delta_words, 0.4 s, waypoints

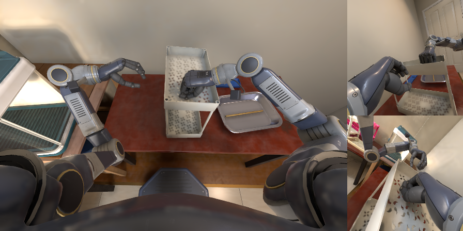R 43 392 324, -35 94 3, -93 -35 13, 0, tips 34 68 98, 20 43 63, 6 40 64, -10 37 59, -22 37 54. L -132 343 365, 75 66 1, -56 65 -51, 25, tips 15 -26 124, 21 -67 126, 4 -67 125, -13 -67 122, -27 -69 109. Base. Head 0 59. Camera 1272, 0 86 52, 100 0 0

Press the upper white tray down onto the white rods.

R right 1 down 16 tipaway 1 tipright 1t498481513i501499501m500500500r500500500l500500500 L left 7 up 41 away 34 tipaway 13 cw 3 tipleft 11 open 1i500500500m500500500r500500500l500500500 B500499500 E501500
